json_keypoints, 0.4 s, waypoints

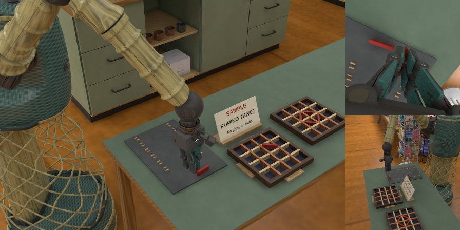R 713 -434 73, 3 0 -100, -68 -73 -2, 7. Base. Camera 746 -1398 982, -7 80 -59, 100 7 -3
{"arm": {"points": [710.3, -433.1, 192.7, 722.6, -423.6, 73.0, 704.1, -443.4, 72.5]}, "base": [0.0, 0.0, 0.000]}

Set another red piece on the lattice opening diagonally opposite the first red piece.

{"arm": {"points": [847.5, -386.9, 198.9, 861.4, -378.7, 79.5, 852.6, -396.9, 79.0]}, "base": [-0.1, 0.0, -0.001]}
